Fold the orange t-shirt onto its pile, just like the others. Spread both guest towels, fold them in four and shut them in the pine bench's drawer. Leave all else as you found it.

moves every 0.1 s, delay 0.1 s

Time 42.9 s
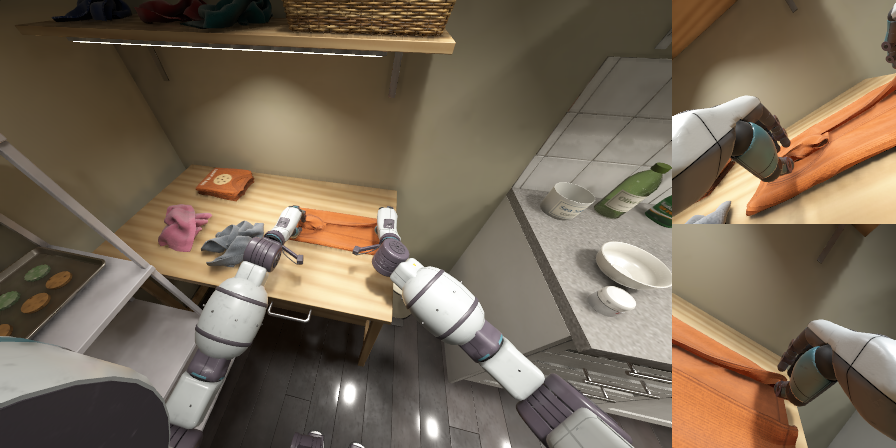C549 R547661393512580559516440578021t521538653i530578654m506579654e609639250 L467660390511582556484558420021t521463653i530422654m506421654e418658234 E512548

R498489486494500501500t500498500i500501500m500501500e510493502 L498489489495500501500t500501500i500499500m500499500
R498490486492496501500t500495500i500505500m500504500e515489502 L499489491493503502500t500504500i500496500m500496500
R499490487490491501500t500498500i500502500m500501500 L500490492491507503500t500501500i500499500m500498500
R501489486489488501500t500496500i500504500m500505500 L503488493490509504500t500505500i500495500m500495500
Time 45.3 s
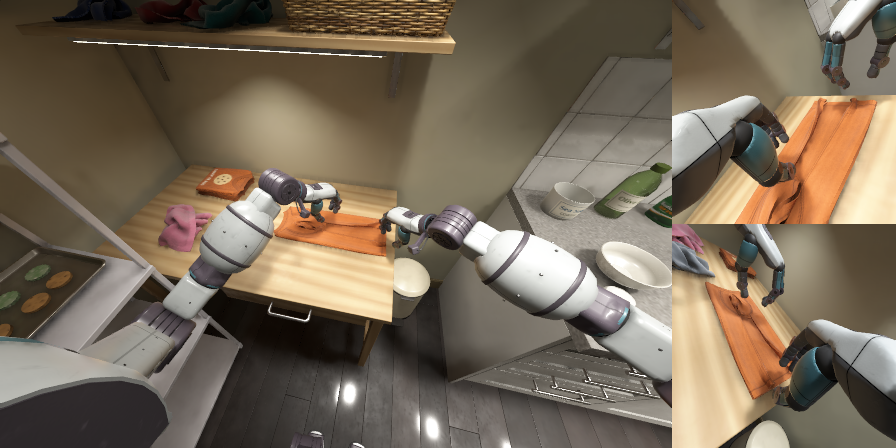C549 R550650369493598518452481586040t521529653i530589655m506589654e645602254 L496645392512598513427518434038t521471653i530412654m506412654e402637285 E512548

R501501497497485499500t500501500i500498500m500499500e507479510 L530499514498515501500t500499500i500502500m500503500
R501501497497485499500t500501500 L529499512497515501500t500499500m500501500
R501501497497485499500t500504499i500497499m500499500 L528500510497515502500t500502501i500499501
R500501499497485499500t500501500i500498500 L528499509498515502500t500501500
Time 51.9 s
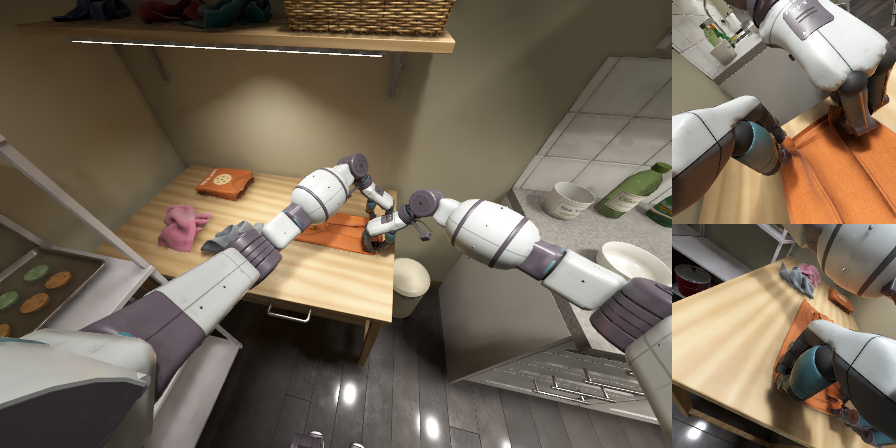C549 R539666369500600500402500520000t523550651i530570654m506570653e632596279 L543665401500600500402500520000t523448651i530428655m506433652e450616323 E512548

R495489501t501521492 L496491501t502479491
R495491501 L496492500m500504498
R497495500m500493497
Rt501521491i499483493m500492497
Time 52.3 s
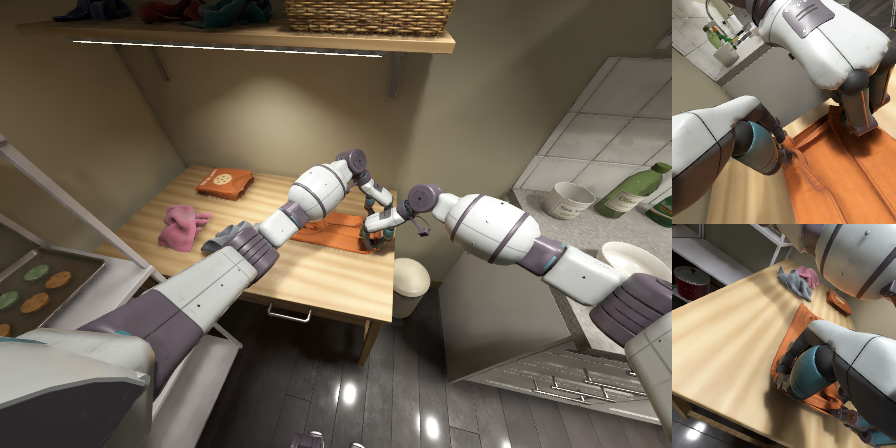C549 R537662369500600500402500520000t523551651i530570654m506570653e632595280 L542662402500600500402500520000t523448651i531428655m506434652e449616323 E512548

L500501500
hold
Rt501522491
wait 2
Ri499482493m501492497
R497497501 L497497501500500501500
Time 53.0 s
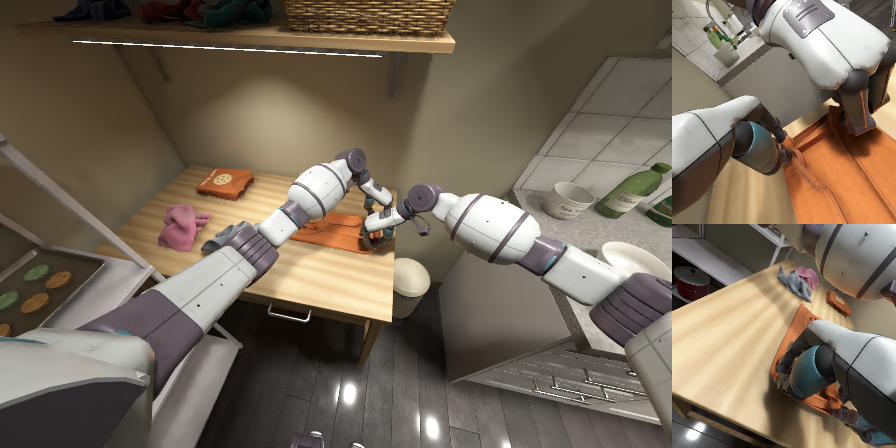C549 R537661369500600500402500520000t524551651i530570654m506569654e632594280 L541661402500600500402500520000t523448651i531428655m506434652e449616323 E512548

R491490502501500502500 L491490502501500502500
R485483503501500504500 L486483504501500503500
R482481503501500504500 L483481504501500504500
R481481503500500504500m500492496 L483482504500500504500
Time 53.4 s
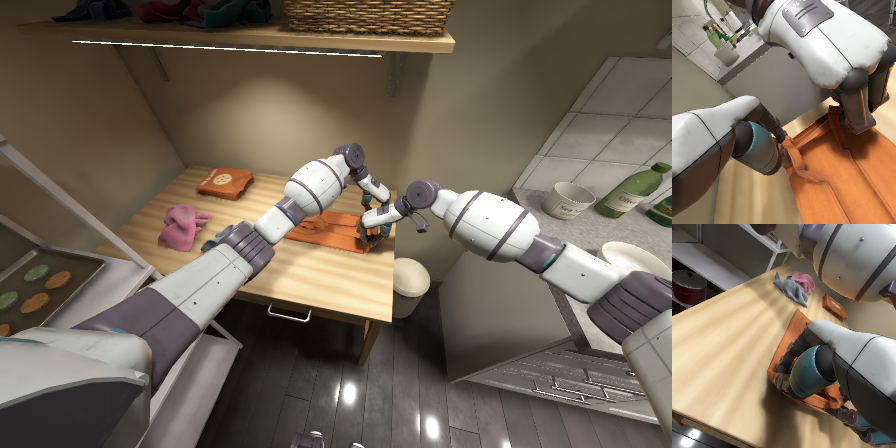C549 R533657370496600501402496520000t524550652i531569654m506569654e631594281 L537657403497600501402497520000t523448651i531428655m506434652e446614324 E512548

R482482504501500504500 L483482504500500504500
R482482504501500503500 L482481504500500504500
R480481504500500502500t501523491e493493511 L481481504
R479480504 L479480505
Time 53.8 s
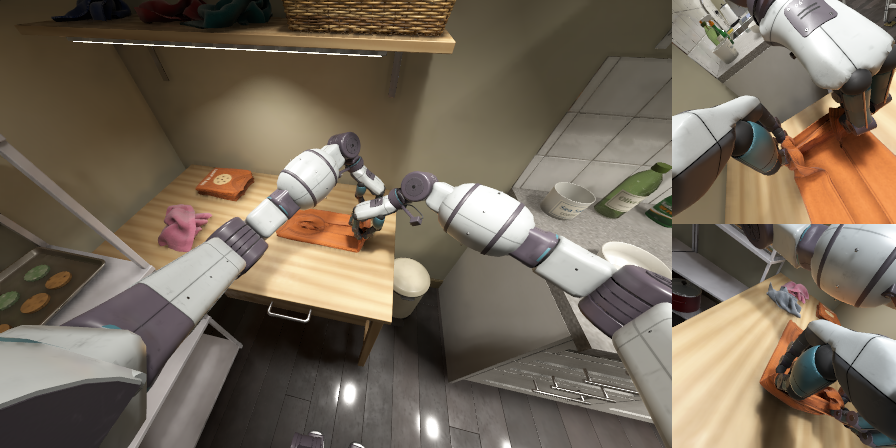C549 R526650372492600502402492520000t524550652i531569654m505568653e629594283 L531650404492600502402492520000t523448651i531428655m506435652e442611327 E512548

R478480505 L478480505
R477481505t501523490i498481492 L478480505
R476481505 L478481505
R477482505 L477482505
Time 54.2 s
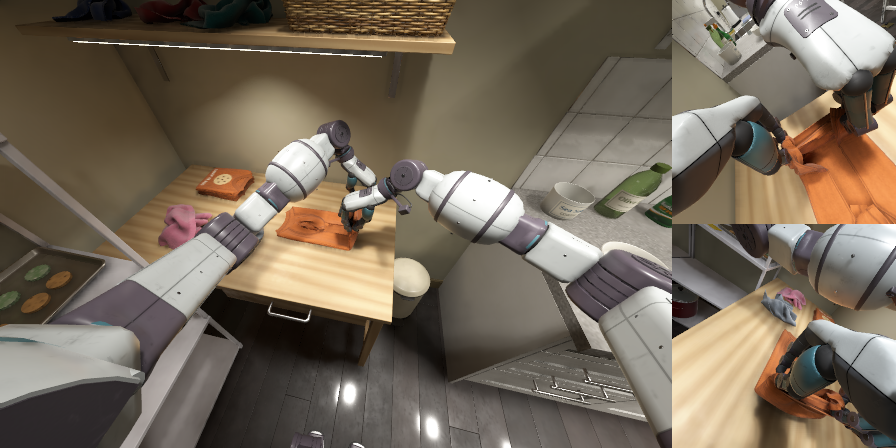C549 R516641374491600502402491520000t524551652i530570655m505568653e625591289 L521641406491600502402491520000t523448651i531428655m506435652e436608328 E512548

R476484505m501492497 L476485506
R474486505500500499500 L474486506500500499500
R471488506500500498500e481490519 L473488506499500498500
R470488507500500497500 L470489506499500497500
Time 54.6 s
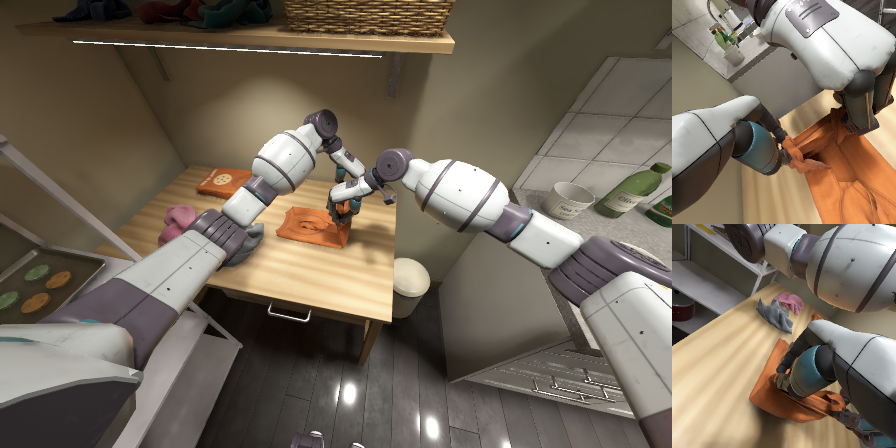C549 R506635376492600501402492520000t523551652i529570655m505567654e619589295 L511635408492600502402492520000t523448651i531428655m506435652e430606329 E512548

R469489507500500496500 L469490507499500496500
R468492506499500496500 L468493506499500496500
R468494506499500496500 L468494507499500496500
R469497506499500495500 L469496507499500496500
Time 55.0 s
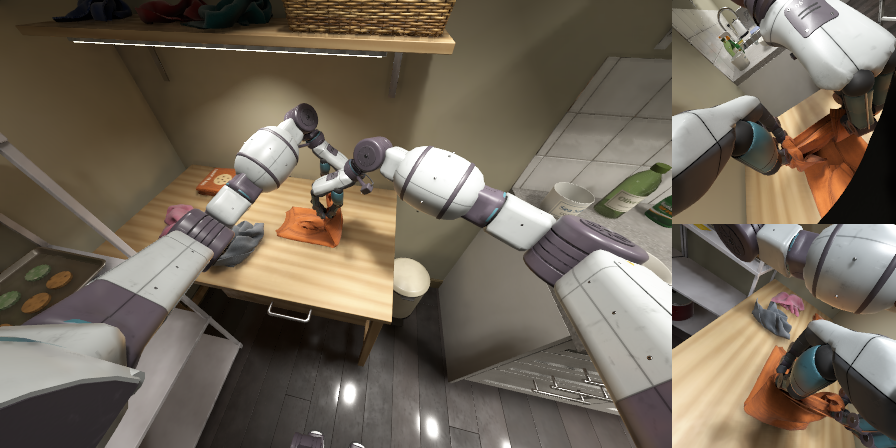C549 R493631379497600500402497520000t523551652i529570655m505567654e609585304 L499631411498600501402498520000t523448651i531428655m506435652e423605328 E512548

R470500507500500495500 L470500507499500495500
R470504506499500495500e470491518 L471505506499500495500
R472508506499500495500 L471508506499500495500
R472510506499500495500 L473511505498500495500
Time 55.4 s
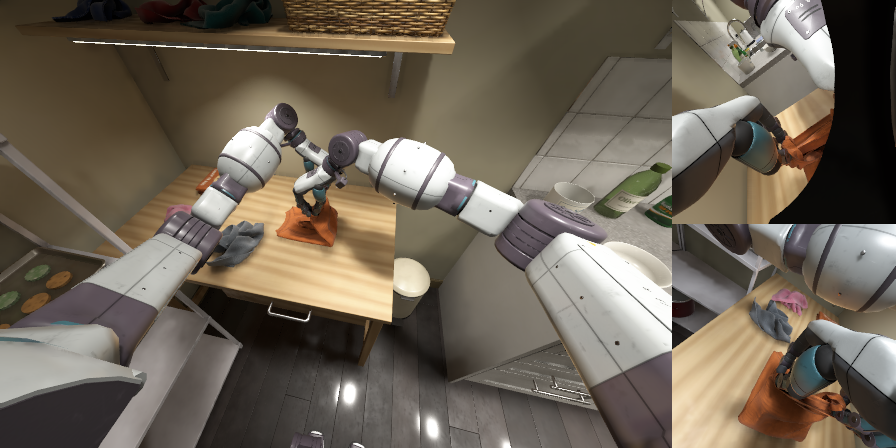C549 R481632381504600499402504520000t523551652i529570655m505567654e597582311 L487632414505600499402505520000t523448651i531428655m506434652e416605326 E512548

R472513506500500495500 L473513506498500495500
R473514506500500494500 L473515506499500495500
R474514506499500494500 L474515505499500495500
R474514506499500494500 L474515505499500495500
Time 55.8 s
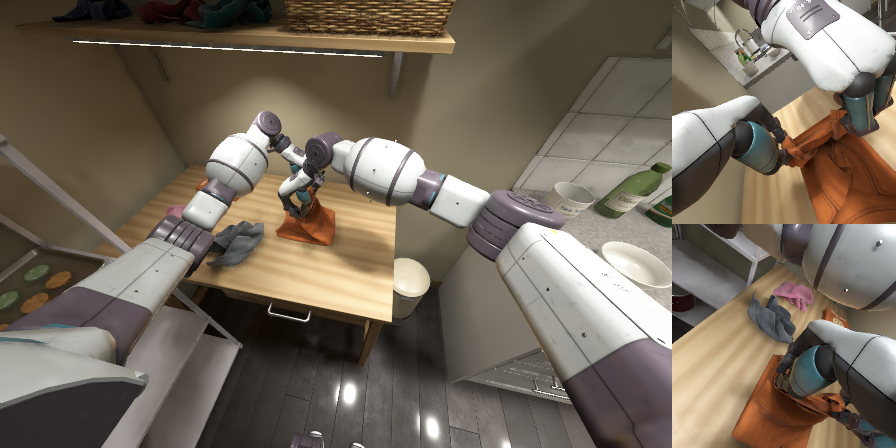C549 R471637383512599497403512520000t523551652i529570655m505567654e583580317 L477637416512599497403513520000t523448651i531428655m506434652e412606323 E512548

R474517506500500495500 L475517505499500495500
R474519506500500495500e464497507 L475519505499500495500
R475521505499500495500 L475521505499500495500
R476520505499500494500 L476521505499500495500
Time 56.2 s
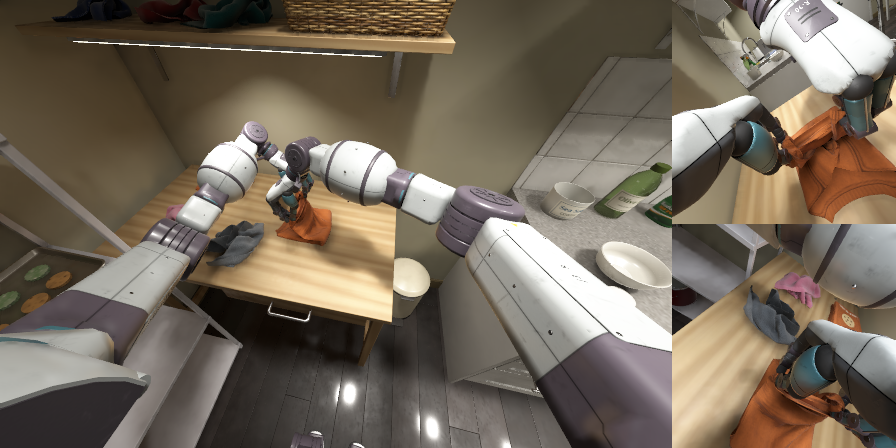C549 R462643385519598496404519520000t523551652i529570655m505567654e569580320 L468643417519598496404520519000t523447651i531428655m506434652e410607322 E512548

R478522504499500494500 L479522504499500495500
R480520504500500494500 L482520504499500495500
R483517504500500495500 L484517504500500495500
R485516504500500495500 L485516503499500495500
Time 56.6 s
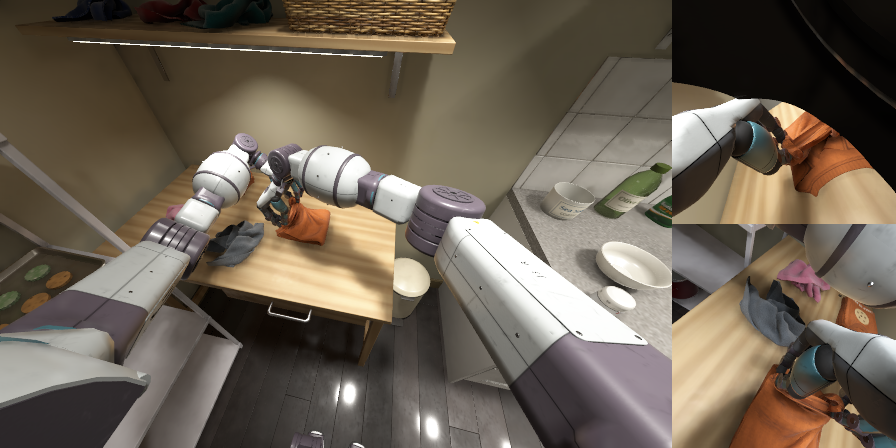C549 R452652387528596494406528519000t523551652i529570655m505567654e553580321 L459652419528596494406528519000t523447651i531428655m506434652e410606322 E512548

R487516503500500495500 L487516502499500496500
R488515502500500495500 L488515503499500496500
R489514502499500496500 L490515503499500496500
R492511502499500496500 L493511502499500497500
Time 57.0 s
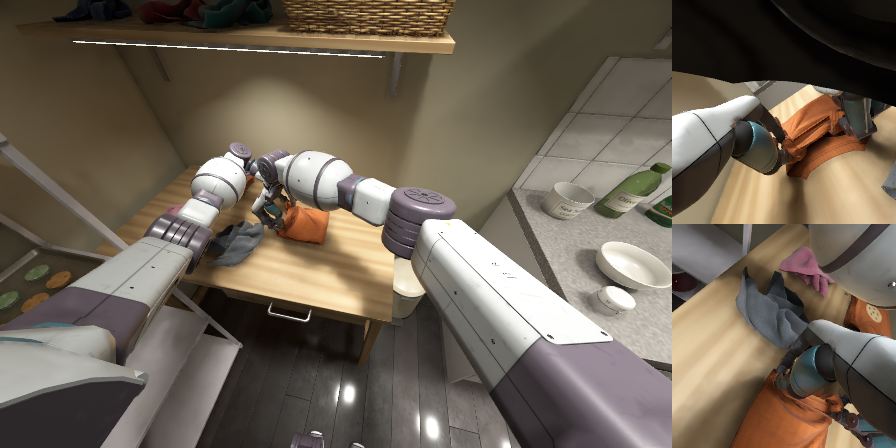C549 R448658389534594493408535519000t523551652i529570655m506567654e540581320 L454659420534594493408535519000t523447651i531428655m506434652e412605324 E512548

R496506501 L497506501
R499501500
hold
hold
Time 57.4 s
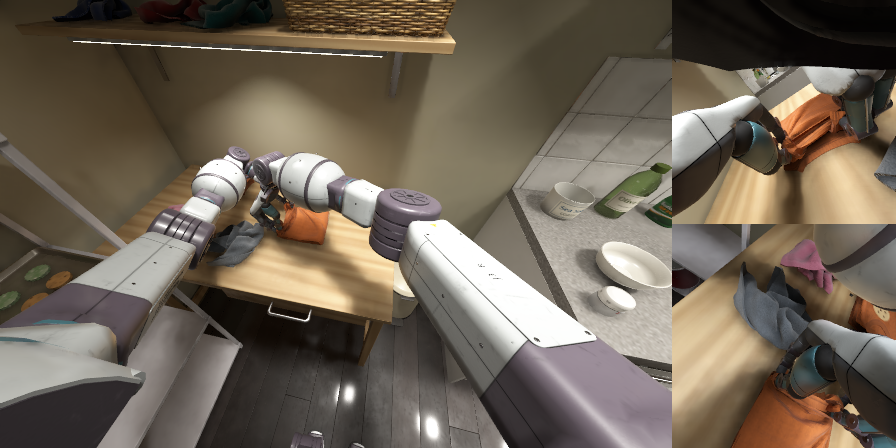C549 R446660389537593492409538519000t523551652i529570655m506567654e534581319 L453661421536593492409537518000t523447651i531428655m506434652e414603326 E512548

hold
L499501500500500499500
hold
L500500500
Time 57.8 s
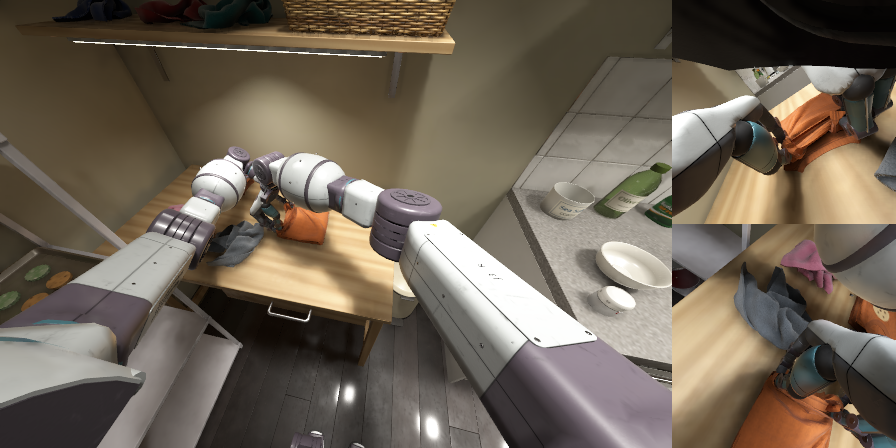C549 R446661389537593492409537519000t523551652i529570655m506567654e534581319 L452661421536593492409537518000t523447651i531428655m506434652e414603326 E512548

hold
hold
hold
R500501500 L504501499
R500502500 L508501499
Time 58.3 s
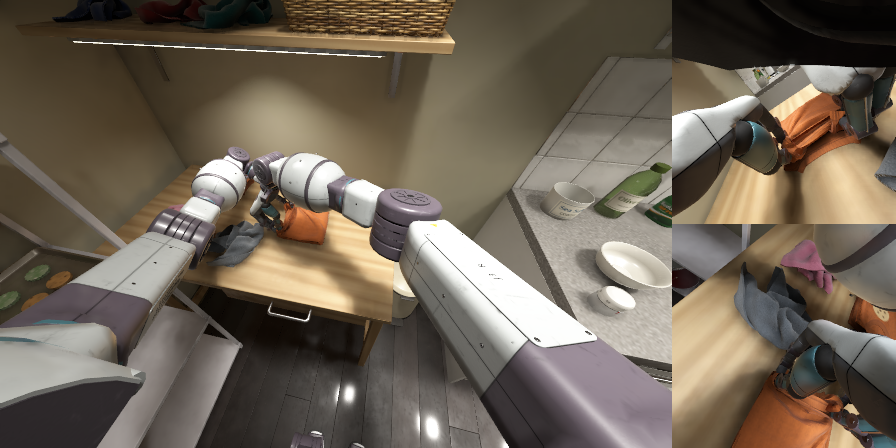C549 R446660389537593492409537519000t523551652i529570655m506567654e534581319 L452661421537593492409538518000t523447651i531428655m506434652e414603326 E512548

R501502500 L508501499
L506501500i498520492
Rt501517494i500485495m501495498 Lt500486495i498516495m500501500
Rt499504499i500494498m500500499 Lt499499500i499507498m500497502
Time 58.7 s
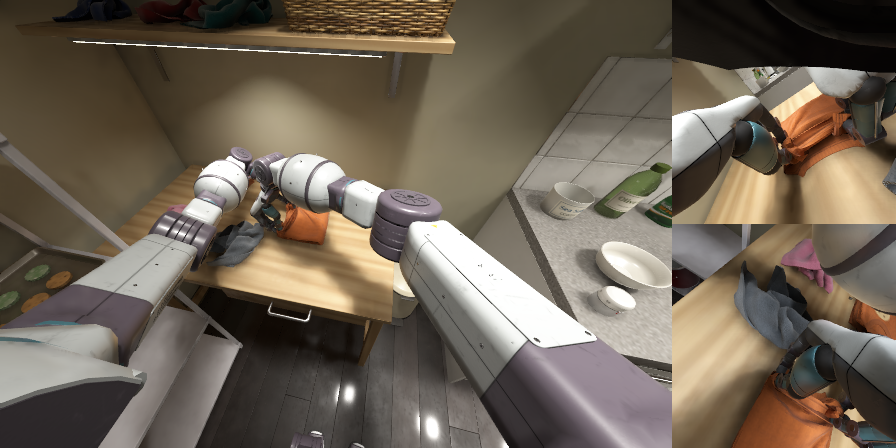C549 R446661389537593492409537519000t523551652i529570655m506567654e534581319 L455661420537593492409537518000t523447651i530428655m506434652e414604326 E512548

R499499500t498493501i500503500m500506501 L499500500t499509502i500500499m500492502
Rt498495501i500501500m500503501 L499499500i501501499m500494502
R499498500t498491501i500505500m500506501 Lt499511501i501496499m500493501
R499498500t499496501i500502500m500502500 L499498500t500505501i500498501m500498501
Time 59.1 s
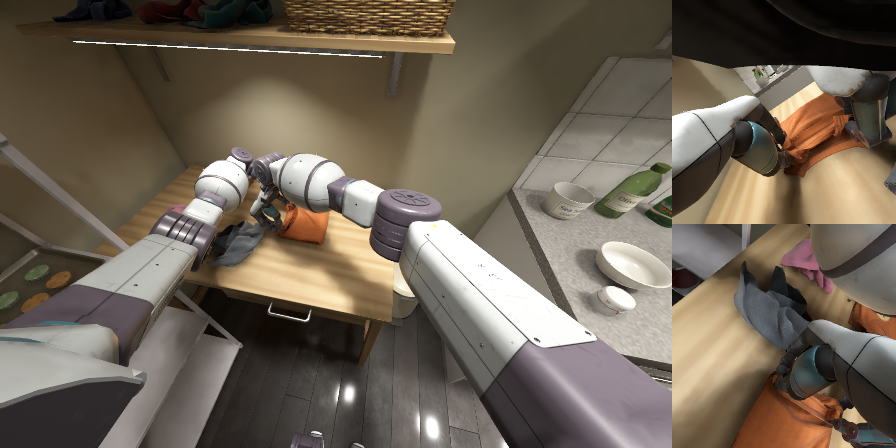C549 R446661389537593492409537519004t522546653i530571655m506571655e534581319 L455661420537593492409538518005t522454653i530429654m506428654e415604326 E512548

R499497500t500495500i500504500m500504500 L499498500t500505500i500495500m500496500
R498497500t500499500i500501500m500501500 L498498500t500502500i500498500m500498500
R497495500501500501500t500497500i500504500m500504500 L497497500500500501500t500504500i500495500m500495500
R495493501501500503500t500499500i500501500m500501500 L495495501501500503500t500501500i500498500m500499500
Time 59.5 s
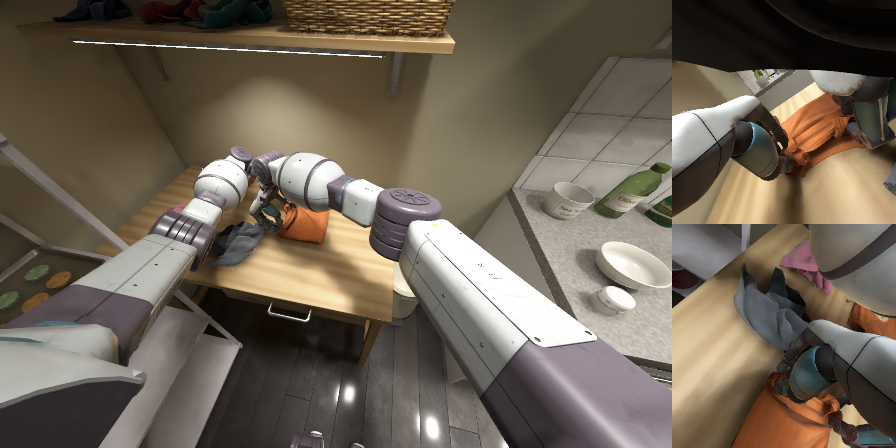C549 R446660389537593492409537519013t521541653i530574655m506574655e534581319 L455660420537593492409538518015t521460653i530425654m506425654e414604326 E512548

R494490501501500503500t500496500i500504500m500504500 L493492502501500503500t500504500i500496500m500496500
R493489500500500503500t500499500i500501500m500501500 L491490502501500503500t500502500i500499500m500499500
R493488500500500503500t500496500i500504500m500504500e504494503 L491489502501500503500t500505500i500496500m500495500
R495487500501500504500t500499500i500501500m500501500e508494503 L491489501500499504500t500502500i500499500m500498500
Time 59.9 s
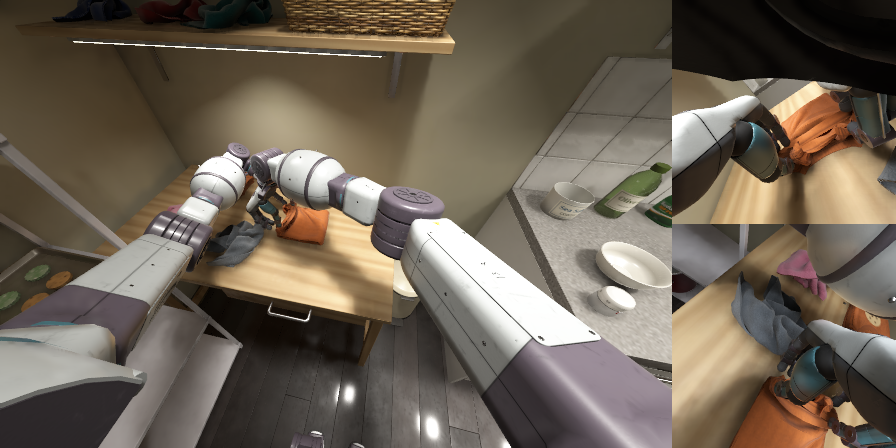C549 R443657389534594493408534519018t521539653i530577655m506578655e535580320 L453658421534594493408534519022t521463653i530421654m506421654e412603325 E512548

R500486498501503505500t500496500i500504500m500504500e518497503 L493489501500495505500t500504500i500496500m500496500
R504484496502506506500t500499500i500501500m500501500e528500503 L495485501500490506500t500501500i500498500m500499500
R509484492502507506500t500496500i500504500m500504500 L496485498500487506500t500504500i500495500m500496500e473512480
R511483488502507506500t501499500i500501500m500501500 L496483497500486506500t501501500i500499500m500499500
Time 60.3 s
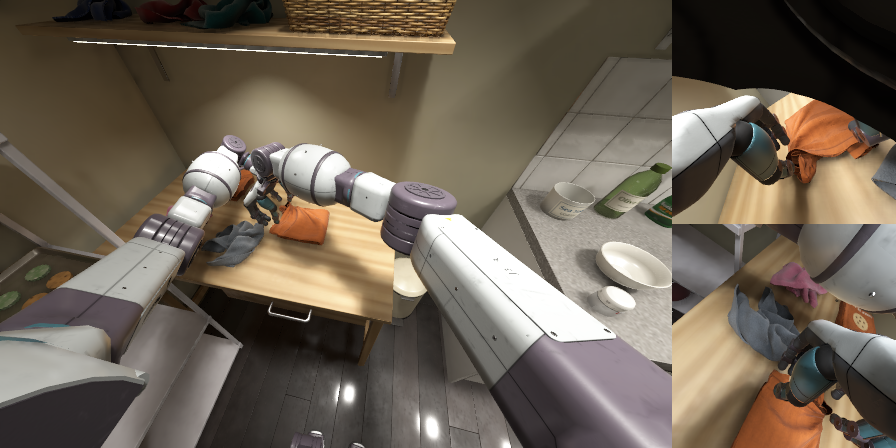C549 R442651389527596494407527524025t521535653i530581655m506581655e542578321 L449653422527596496405527513030t521467653i530417654m506417655e407604322 E512548

R513480485502507506500t501496500i500504500m500504500 L496480499500486506500t501505500i500496500m500496500
R515482482501508506500t500499500i500501500m500501500 L497482498500486506500t500502500i500499500m500499500
R518484480501508506500t500496500i500504500m500503500 L498484497500486505500t500505500i500496500m500495500
R520486480501507506500t500499500i500501500m500501500 L498484497501486505500t500501500i500499500m500498500
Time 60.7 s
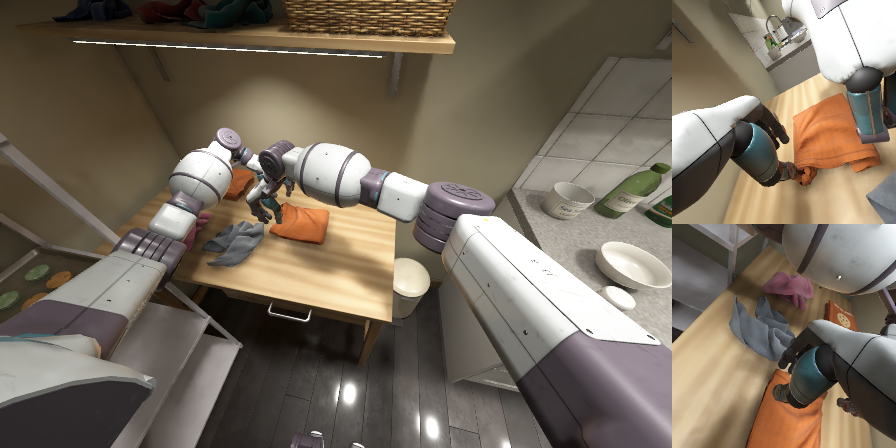C549 R447643383518598495408519534031t521533653i530584655m506584655e559579321 L447646421518598499402518493036t521471653i530414654m506414655e397607315 E512548

R520490479502507506500t500496500i500504500m500504500 L498487497500486506500t500504500i500496500m500496500
R521494479502508506500t500499500i500501500m500501500e542505491 L499489498500486506500t500501500i500498500m500499500
R522497479501510505500t500496500i500503500m500503500 L501492498499485504500t500503500i500497500m500498500
R525499480501513503500t500499500i500501500m500500499 L501493497499483503500
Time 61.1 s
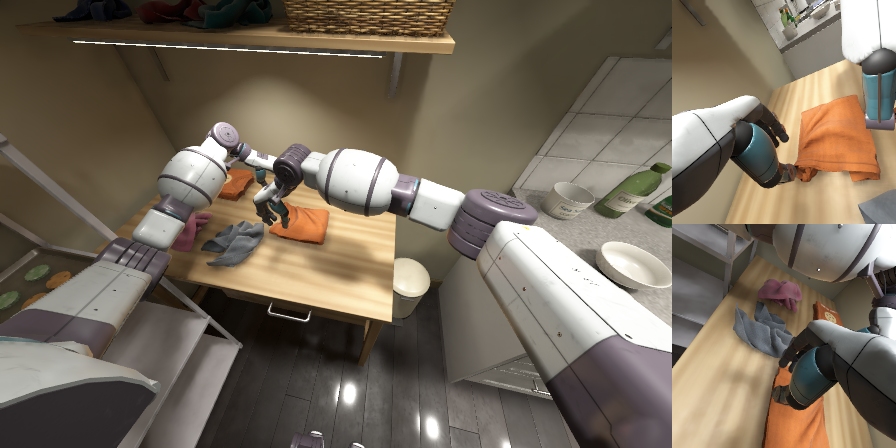C549 R454639375509600497411509544037t521530653i530587655m505587655e576581318 L446640420509600502404510474043t521474653i530410654m506410655e390609309 E512548

R527500479501514502500t500496500i500504500m500504500 L503495496499482502500m500498500
R531500477501515501500t500499500i500501500m500501500 L503494496499482502500t500502500i500499500
R535500475501515501500t500496500i500503500m500504500 L504495495499482502500
R539500474501515502500t500499500i500501500m500501500 L506495495499482502500i500499500m500499500
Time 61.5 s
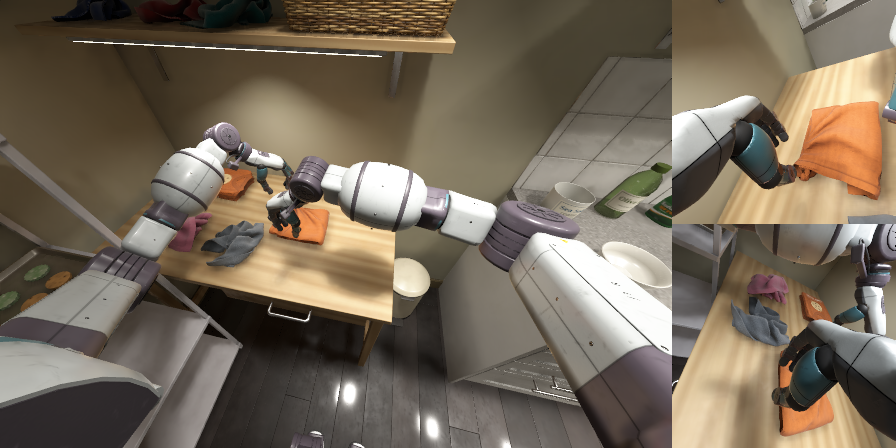C549 R465638366504600498420505560042t521527653i530590655m505590655e592584312 L447638418505600502413505451046t521475653i530409654m506408655e386611304 E512548

R542501473501514502500t500496500i500503500m500503500e542508475 L508497495499482501500
R544502472501514501500t500499500i500501500m500501500e542507473 L508498495499482502500t500501500i500499500m500499500
R545500472501515501500t500497500i500502500m500502500e542507471 L508498495499482502500
R543501472500514501500e539509470 L508499494499483502500
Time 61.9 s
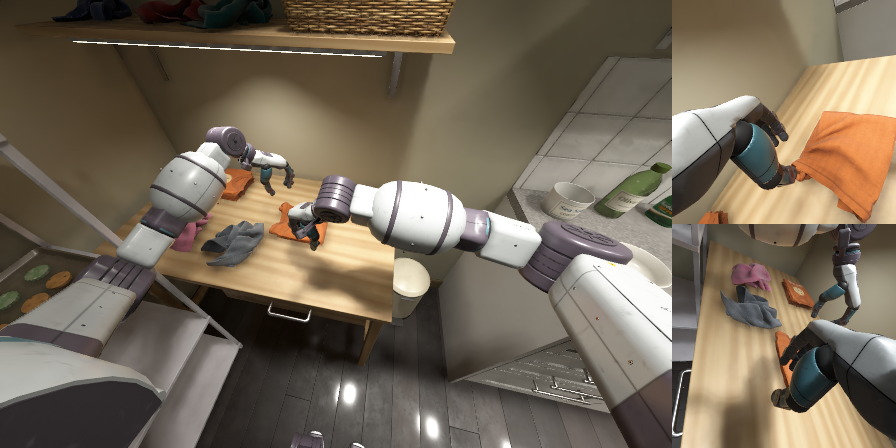C549 R479638357501600499433501574047t521525653i530592655m505592654e609588302 L449637417503600501426503433048t521476653i530408654m506407655e384613301 E512548

R529501482500509500500e525505480 L506499496500489501500
R512500493
hold
hold
